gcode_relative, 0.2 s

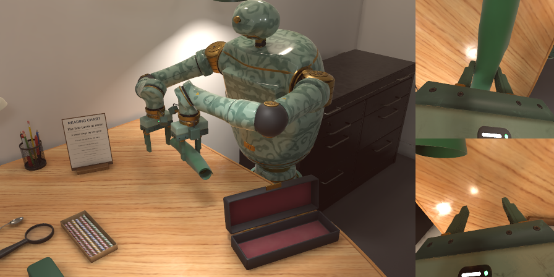R 464 -163 862, 0 0 -100, 100 0 0, 72. L 466 41 910, 1 -1 -100, -98 20 -1, 41. Base. Camera 1132 997 1584, -54 -70 -47, -78 62 -3

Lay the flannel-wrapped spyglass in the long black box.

T2 G91 G1 X-24.1 Y40.0 Z14.8 A0.2 B-0.1 C-10.3 S20.1
